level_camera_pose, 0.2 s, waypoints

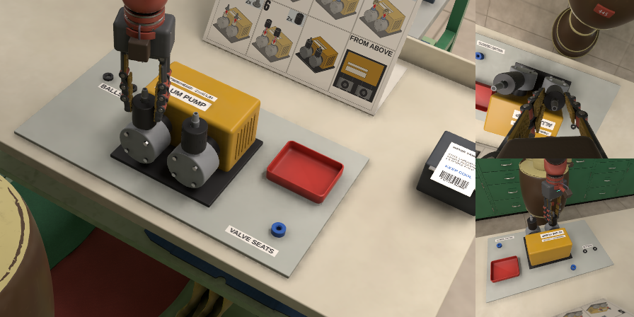R -81 924 1017, 0 100 -1, -99 0 15, 42. Camera 1880, 6 72 69, 100 -9 0
R480731504500600499401500515042

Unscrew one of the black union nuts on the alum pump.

R480731504500600499405499468033
